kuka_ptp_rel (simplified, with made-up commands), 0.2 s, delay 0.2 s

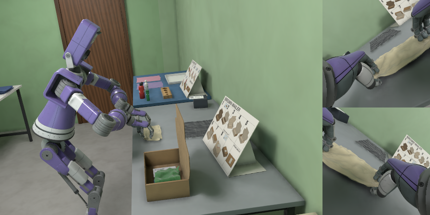R joints 76 40 -91 120 1 -79 90, 466 -78 25, 22 0 -98, 98 1 22, 27, tips 15 26 124, 21 67 126, 4 67 125, -13 69 123. L joints 75 46 -91 122 0 -77 91, 457 107 22, 21 0 -98, -98 -1 -21, 24, tips 15 -28 124, 21 -66 126, 4 -67 126, -13 -66 122. Torso joints 444. Base. Camera 492 -1744 779, 5 94 -33, 99 -8 -9

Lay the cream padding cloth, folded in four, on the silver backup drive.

R: PTP_REL {A1 -0.37, A2 0.34, A3 -0.03, A4 1.18, A5 -0.40, A6 -0.84, A7 0.09}
R: GRIP(34.1)
L: PTP_REL {A1 -0.25, A2 0.17, A3 -0.02, A4 0.80, A5 -0.27, A6 -0.63, A7 0.06}
L: GRIP(30.9)
